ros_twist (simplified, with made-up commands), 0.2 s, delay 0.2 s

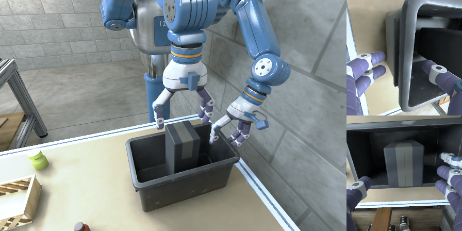R 670 -136 245, 0 0 -100, 0 100 0, 96, tips 0 -57 145, 12 56 147, -12 56 147. L 662 1 124, 0 -41 -91, 0 -91 41, 54, tips 0 36 145, 12 -35 146, -12 -35 146. Camera 1000 -277 516, -76 27 -59, 32 95 1

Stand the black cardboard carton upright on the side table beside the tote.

right_twist: {linear: {x: -0.003, y: 0.000, z: -0.044}, angular: {x: 0.00, y: 0.00, z: 0.00}}
right_gripper: {position: 0.096}
right_thumb: {thumb_x: 0.000, thumb_y: 0.000, thumb_z: 0.000}
right_index: {index_x: 0.000, index_y: 0.000, index_z: 0.000}
right_middle: {middle_x: 0.000, middle_y: 0.000, middle_z: 0.000}
left_twist: {linear: {x: 0.002, y: 0.000, z: 0.001}, angular: {x: 0.00, y: 0.00, z: 0.00}}
left_gripper: {position: 0.044}
left_thumb: {thumb_x: 0.000, thumb_y: -0.027, thumb_z: 0.000}
left_index: {index_x: 0.000, index_y: 0.027, index_z: 0.000}
left_middle: {middle_x: 0.000, middle_y: 0.027, middle_z: 0.000}
